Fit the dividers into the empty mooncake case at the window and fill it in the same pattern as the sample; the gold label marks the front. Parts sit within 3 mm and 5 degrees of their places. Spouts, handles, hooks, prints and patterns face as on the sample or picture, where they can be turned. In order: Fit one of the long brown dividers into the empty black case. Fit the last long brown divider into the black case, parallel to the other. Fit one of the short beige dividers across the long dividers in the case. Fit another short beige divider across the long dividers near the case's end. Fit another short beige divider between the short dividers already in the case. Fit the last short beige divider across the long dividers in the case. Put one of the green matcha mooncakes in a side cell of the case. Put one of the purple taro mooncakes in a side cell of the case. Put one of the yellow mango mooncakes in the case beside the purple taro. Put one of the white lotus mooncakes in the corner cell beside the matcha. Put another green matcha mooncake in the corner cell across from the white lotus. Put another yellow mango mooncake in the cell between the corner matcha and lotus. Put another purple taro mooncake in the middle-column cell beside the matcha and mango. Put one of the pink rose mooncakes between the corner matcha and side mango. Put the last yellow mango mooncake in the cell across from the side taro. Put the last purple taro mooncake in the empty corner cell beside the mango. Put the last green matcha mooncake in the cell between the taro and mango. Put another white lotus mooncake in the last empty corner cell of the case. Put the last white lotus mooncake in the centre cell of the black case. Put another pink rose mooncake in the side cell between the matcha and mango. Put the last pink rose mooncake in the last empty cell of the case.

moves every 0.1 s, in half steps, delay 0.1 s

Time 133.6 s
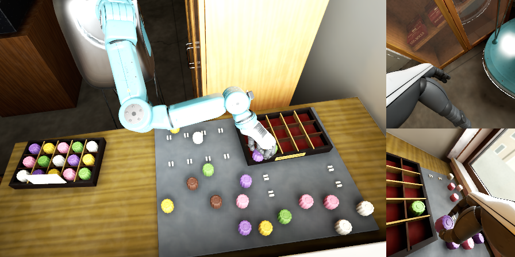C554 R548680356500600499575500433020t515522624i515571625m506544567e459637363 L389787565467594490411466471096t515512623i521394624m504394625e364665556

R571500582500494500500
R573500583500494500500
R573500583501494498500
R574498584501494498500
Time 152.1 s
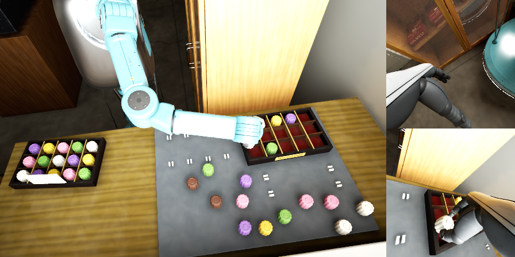C554 R540681364499600501558500582019t515523624i516570626m507544567e460623357 L389787565467594490411466471096t515512623i521394624m504394625e365665556

R530512490
R514506498
hold
R500500500
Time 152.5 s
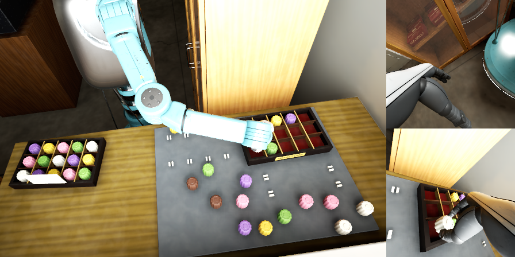C554 R546683362500600501559500581019t515523624i516570626m507544567e467624360 L389787565468594490411466471096t515512623i521394624m504394625e365665556

hold
R500508500498502499500
R500522500497504498500
R498534499
R498538499
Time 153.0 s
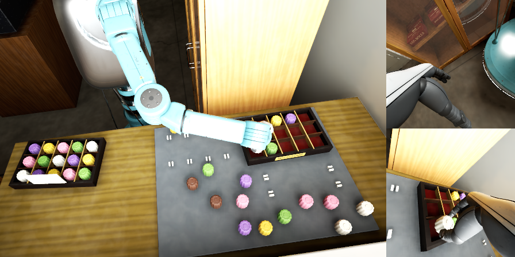C554 R546685362501600499560500580019t515523624i516570626m507544567e467625360 L389787565468594490411466471096t515512623i521394624m504394625e365665556

R500532500
R502522501498500499500
R500514500
hold
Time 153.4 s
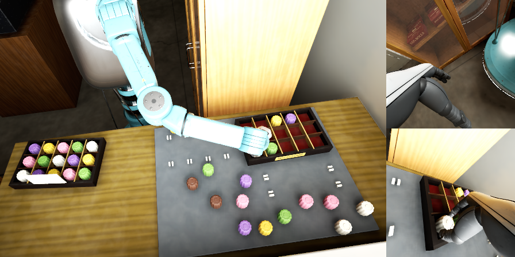C554 R546692362501600499561500580019t515523624i516570626m507544567e467629362 L389787565468594490411466471096t515512623i521394624m504394625e365665556

hold
hold
Rt501503500i500497500
R500498500t500501500i500499500
Rt500499500i500501500
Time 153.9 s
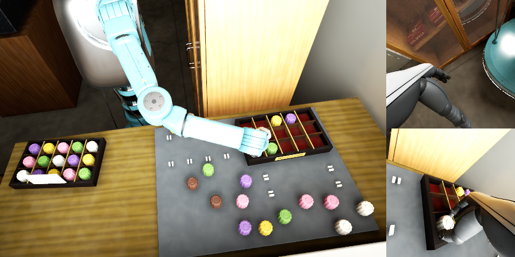C554 R546692362502600498561500580020t515522624i515570626m507544567e467629362 L389787565468594490411466471096t515512623i521394624m504394625e365665556

Rt500498500i500502500
Rt500498500i500502500
R500498500t500497500i500503500
R500488500t500496500i500503500
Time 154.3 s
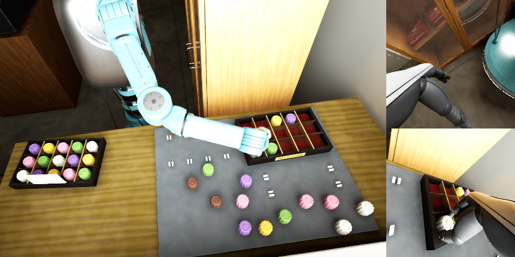C554 R546692362502600498561500580023t515520624i515573626m507544567e467629362 L389787565468594490411466471096t515512623i521394624m504394625e365665556

R498476499t500497500
R491468496t500499500i500502500m500500502
R479468494m500500505
R457478487502498501500m500500505
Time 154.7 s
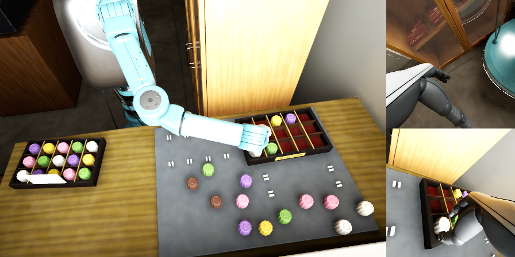C554 R544687361502600498561500580027t515518624i515576626m507543568e466627360 L389787565468594490411466471096t515512623i521394624m504394625e365665556

R437490480m500500504e442502481
R422496474502498501500m500500503
R409500468502498501500
R404500465
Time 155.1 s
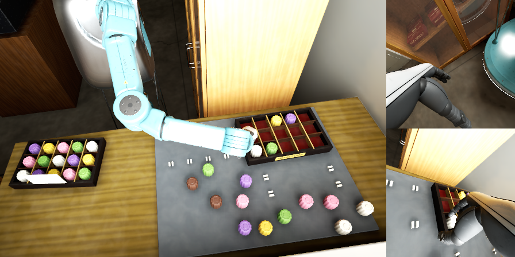C554 R530685357501600499559500580027t515518624i515576626m507543574e454626356 L389787565468594490411466471096t515512623i521394624m504394625e364665556

R404500465502496501500
R409506468
R417514470500498503500e439508504
R435520476500498503500
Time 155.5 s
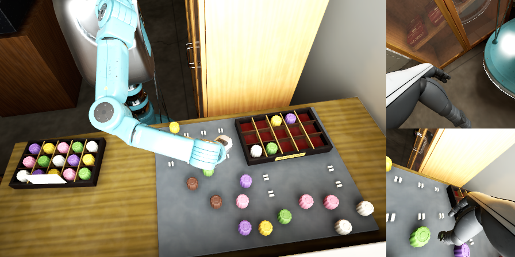C554 R508686349501600500558500582027t515518624i515576626m507543574e433631356 L389787565468594490411466471096t515512623i521394624m504394625e364665556

R456522485
R478520493
hold
hold
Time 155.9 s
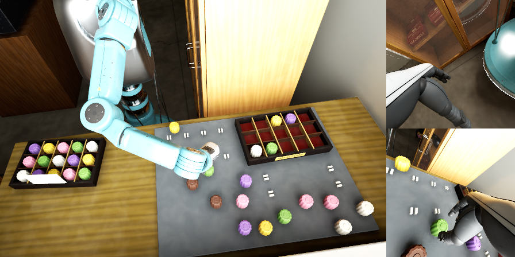C554 R502690347500600500557500582027t515518624i515576626m507543574e429632357 L389787565467594490411466471096t515512623i521394624m504394625e364665556

hold
R500500500
hold
R500508500t500499500i500501500
R500522500
R500528500
